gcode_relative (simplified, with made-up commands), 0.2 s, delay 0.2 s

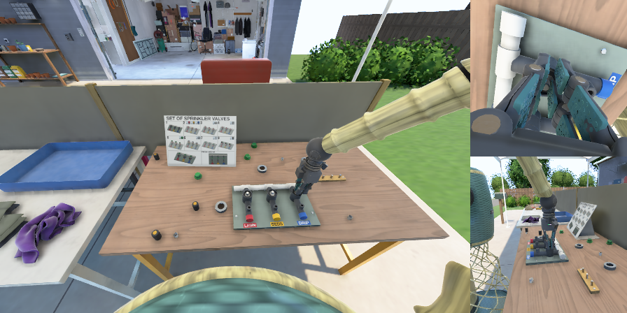R 574 -305 85, 0 0 -100, -100 -5 0, 10. Base. Head 0 41. Camera 134 -1 665, 76 -1 -65, -1 -100 0

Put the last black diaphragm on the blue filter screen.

G91 G1 X0.0 Y0.0 Z0.0 A0.0 B0.0 C0.0 S20.6
